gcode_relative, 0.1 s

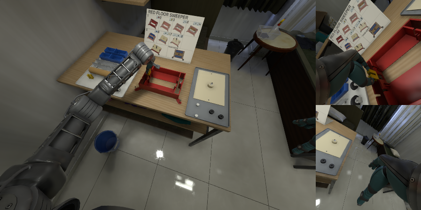R 450 -410 1077, -1 0 -100, 96 -29 -1, 96, tips 15 -12 123, 21 106 124, 4 106 125, -13 107 122. L 718 251 943, 1 24 -97, -100 3 0, 15, tips 15 -26 124, 16 -68 125, 6 -45 65, -10 -42 57. Base. Head 19 61. Camera 222 21 1444, 45 15 -88, 32 -95 0

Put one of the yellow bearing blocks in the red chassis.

T2 G91 G1 X0.6 Y0.0 Z-0.6 A0.1 B-0.2 C0.2 S0.0
